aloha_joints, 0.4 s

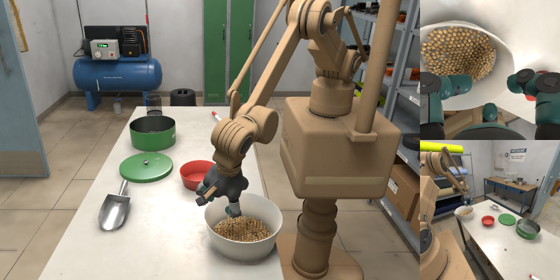R joints -54 60 129 -13 101 119, 446 484 133, 6 -28 -96, 38 -88 28, 49, tips 0 -35 110, 30 17 110, -30 17 110. Torso joints 251. Camera 474 1197 663, 1 -89 -45, -100 -1 0
[-0.935, 1.039, 2.244, -0.220, 1.757, 2.082, 0.37, 0.000, -0.035, 0.110, 0.030, 0.017, 0.110, -0.030, 0.017, 0.110, 0.251]

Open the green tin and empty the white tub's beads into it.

[-1.073, 1.159, 2.123, -0.221, 1.830, 2.383, 0.37, 0.000, -0.035, 0.110, 0.030, 0.017, 0.110, -0.030, 0.017, 0.110, 0.251]
